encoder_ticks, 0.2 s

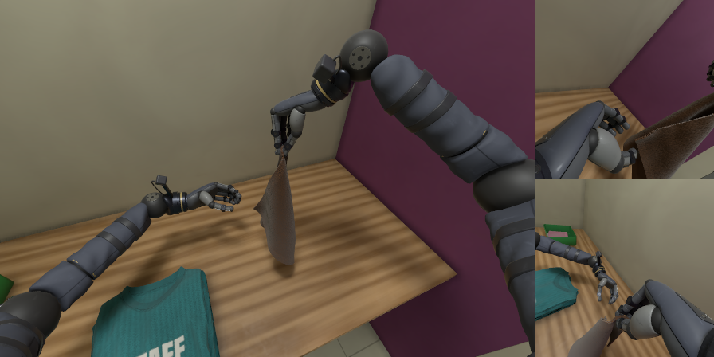R joints 87 30 -60 91 96 -80 11, 532 -30 442, -20 15 -97, 59 81 1, 0, tips 14 38 125, 23 49 125, 3 49 126, -12 47 122, -28 49 110. L joints 37 39 -43 76 133 -51 -4, 566 105 228, -34 -92 -18, -94 34 -1, 34, tips 15 -22 124, 21 -71 126, 4 -72 126, -13 -72 121, -28 -74 109. Torso joints 783. Base. Head 0 41. Camera 135 0 703, 75 0 -66, 0 -100 0
3039,2394,1364,3081,3142,1143,2179,0,14,38,125,23,49,125,3,49,126,-12,47,122,-28,49,110,2468,2488,1558,2909,3563,1464,1997,34,15,-22,124,21,-71,126,4,-72,126,-13,-72,121,-28,-74,109,783,0,0,2048,2049,2518

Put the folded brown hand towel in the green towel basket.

3048,2394,1355,3067,3170,1141,2141,0,17,58,117,19,38,121,4,43,123,-12,47,122,-28,50,109,2473,2477,1557,2895,3565,1454,1995,35,15,-22,125,21,-71,126,4,-72,126,-13,-72,122,-28,-74,109,782,0,0,2048,2050,2518
